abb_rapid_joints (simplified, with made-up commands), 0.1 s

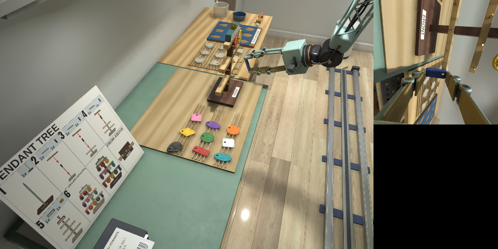R joints 43 53 110 129 53 -80, 862 -496 960, 90 1 -43, 42 9 90, 60. Torso joints 159. Base. Camera 479 644 1656, 40 -61 -68, -84 -55 0
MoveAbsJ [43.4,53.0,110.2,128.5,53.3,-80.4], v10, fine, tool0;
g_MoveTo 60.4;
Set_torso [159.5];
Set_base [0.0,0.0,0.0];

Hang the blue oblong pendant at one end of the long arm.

MoveAbsJ [43.1,53.8,110.3,130.1,55.2,-81.4], v80, fine, tool0;
g_MoveTo 56.3;
Set_base [0.0,-0.2,0.0];
